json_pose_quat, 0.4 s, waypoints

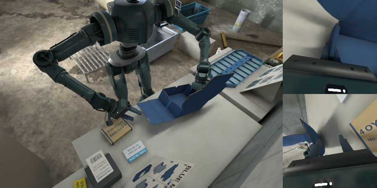R 454 -288 103, 49 64 -59, -32 -50 -81, 58. L 551 123 27, 38 -34 -86, -7 -94 34, 9. Base. Camera 803 -549 802, -49 41 -77, 60 80 4
{"right": {"position": [0.454, -0.288, 0.103], "rotation": [0.427, -0.851, 0.265, -0.154], "gripper": 0.058}, "left": {"position": [0.551, 0.123, 0.027], "rotation": [0.176, 0.965, -0.001, 0.197], "gripper": 0.009}, "base": [0.000, 0.000, 0.000]}

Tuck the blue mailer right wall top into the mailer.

{"right": {"position": [0.459, -0.238, 0.077], "rotation": [0.479, -0.823, 0.272, -0.140], "gripper": 0.064}, "left": {"position": [0.551, 0.121, 0.019], "rotation": [0.171, 0.962, 0.000, 0.212], "gripper": 0.000}}
